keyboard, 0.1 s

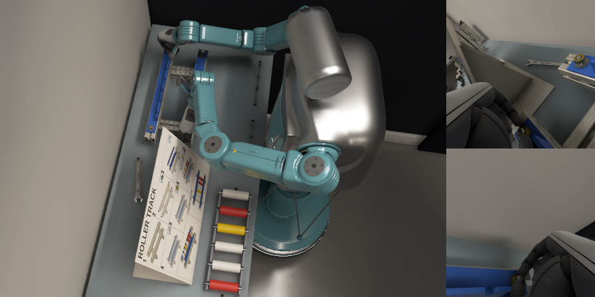R -144 1507 1098, 0 100 -1, -71 1 71, 1, tips 17 34 106, 19 58 108, 7 44 64. L -58 1506 747, 0 100 0, 32 0 95, 8, tips 18 -30 107, 18 -63 108, 7 -44 74. Base. Camera 2365, 4 91 42, 100 -4 0

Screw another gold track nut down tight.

R> x1 index -1 1 1 L> a1
